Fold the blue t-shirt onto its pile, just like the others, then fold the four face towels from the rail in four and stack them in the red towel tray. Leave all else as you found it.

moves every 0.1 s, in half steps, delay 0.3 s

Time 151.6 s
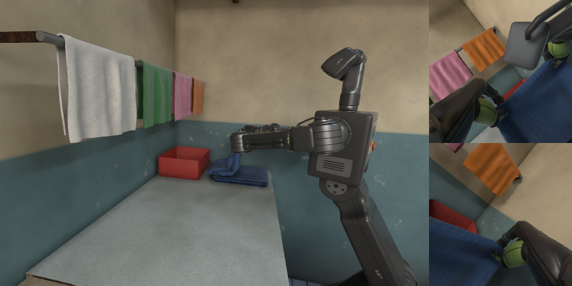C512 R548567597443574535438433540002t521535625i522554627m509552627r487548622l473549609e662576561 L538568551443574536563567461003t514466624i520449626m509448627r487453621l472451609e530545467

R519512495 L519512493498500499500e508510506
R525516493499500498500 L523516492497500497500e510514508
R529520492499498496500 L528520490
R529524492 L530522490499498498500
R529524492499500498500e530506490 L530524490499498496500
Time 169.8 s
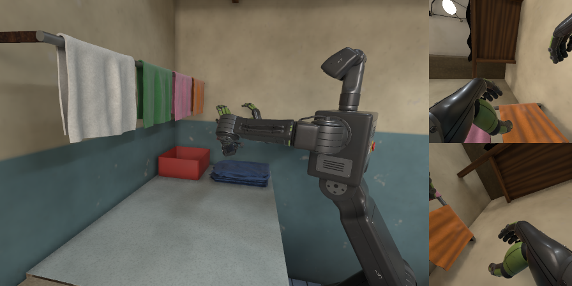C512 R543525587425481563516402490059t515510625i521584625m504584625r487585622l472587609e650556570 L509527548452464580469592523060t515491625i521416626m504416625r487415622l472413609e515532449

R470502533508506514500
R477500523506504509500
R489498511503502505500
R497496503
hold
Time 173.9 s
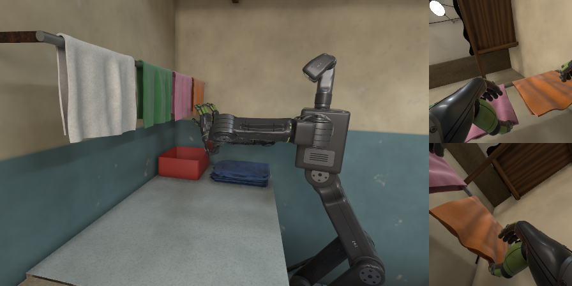C512 R484526598418462543537408489059t515510625i521584625m504584625r487585622l472587609e590567589 L478527542431464563463592513060t515491625i521416626m504416625r487415622l472413609e512532448

hold
hold
hold
R502498501 L504498507
R504498507 L507500517
R506498513 L509500525
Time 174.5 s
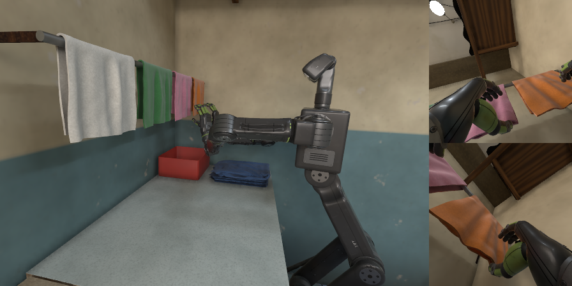C512 R484526598418462543537408489059t515510625i521584625m504584625r487585622l472587609e590567589 L478527542431464563463592513060t515491625i521416626m504416625r487415622l472413609e512532448

R506498515 L509500533
R507498517 L508500537e509528535
R507498517 L506500538e511532532
R505498517 L504500536e513522534
R504496515 L501498535e515510541
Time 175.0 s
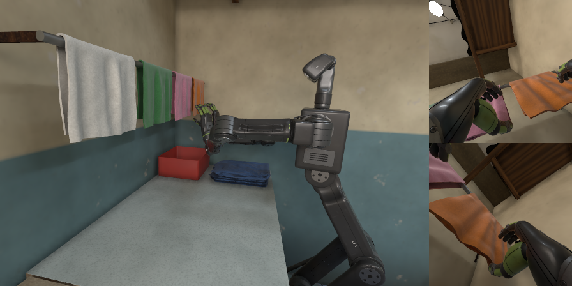C512 R485526601418462543537408489059t515510625i521584625m504584625r487585622l472587609e591566590 L479527549431463563463592513060t515491625i521416626m504416625r487415622l472413609e514535455

R504496514 L500498531
R502498514 L498500530
R499498513 L495498526
R497496511 L490496523
R489496513 L481496522
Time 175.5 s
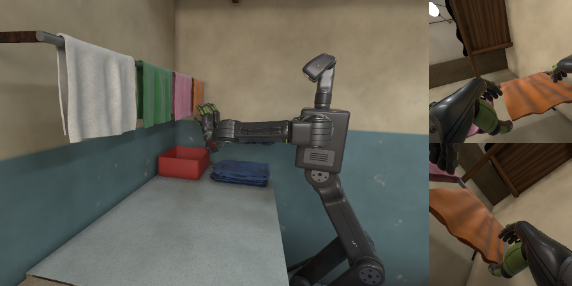C512 R486526607418462543537408489059t515510625i521584625m504584625r487585622l472587609e592565591 L479528559431463563463592513060t515491625i521416626m504416625r487415622l472413609e517539465

R481496515 L475496523
R478494512501500502500 L474494517
R481494505 L478494510e520522530
R485488500 L486490502e512520515
R493486498 L493486498
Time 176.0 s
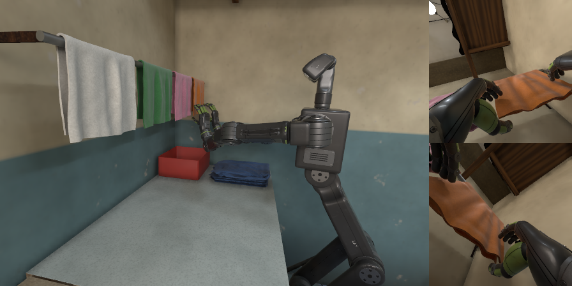C512 R482526612418462543537408489059t515510625i521584625m504584625r487585622l472587609e587562589 L473527567431463563463592513060t515491625i521416626m504416625r487415622l472413609e522542474

R499486498 L498488494
hold
hold
L501496498
hold
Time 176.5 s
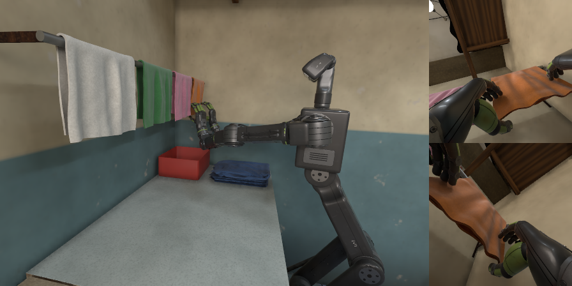C512 R479524613418461543538408488059t515510625i521584625m504584625r487585622l472587609e584560587 L470525568431464563463592513060t515491625i521416626m504416625r487415622l472413609e524544475

hold
hold
hold
L504496493
R505496495
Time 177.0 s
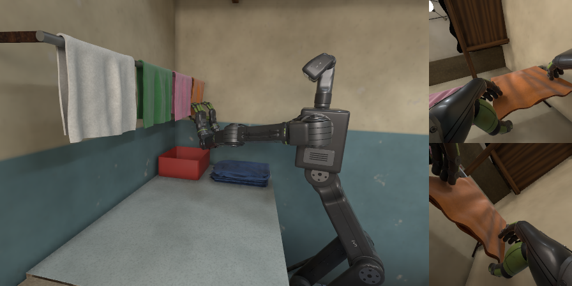C512 R479524613418461543538408489059t515510625i521584625m504584625r487585622l472587609e584560587 L470525569431464563463592513060t515491625i521416626m504416625r487415622l472413609e524544475

hold
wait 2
R501498496t500504500i500495500m500495500r500495500l500496500 Lt500496500i500504500m500505500r500505500l500505500
R499498496 L499498496
Rt500504500i500495500m500495500r500495500l500496500 L497498497i500505500m500505500r500505500l500504500e508514508
R501496496t500504500i500495500m500495500r500495500l500496500 Lt500496500i500505500m500505500r500505500l500504500e506516507
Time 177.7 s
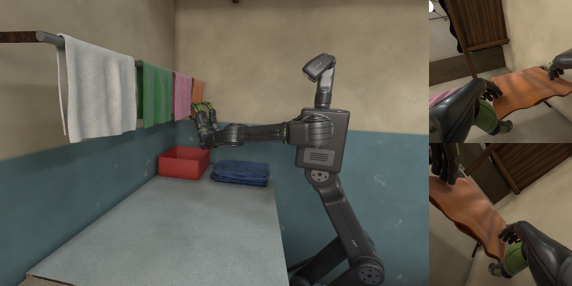C512 R479524613418461543538408489058t515510625i521583625m504583625r487584622l473586610e584560588 L470525568431464563463592513059t515490625i521417626m504417625r487416622l473415609e523544475

R501496498t500504500i500495500m500495500r500495500 L499496496t500496500i500505500m500505500r500505500l500504500
R501496498t500504500i500495500m500495500r500495500l500496500 L499496496t500496500i500505500m500505500r500506500l500504500
Rt500504500i500495500m500495500r500495500l500497500 L501496496t500496500i500505500m500505500r500506500l500504500
R501496496t500505500i500495500m500495500r500495500l500496500 Lt500495500i500506500m500505500r500506499l500504500
Rt500505500i500495500m500495500r500495500l500496500 Lt500495500i500506500m500505500r500506500l500504500
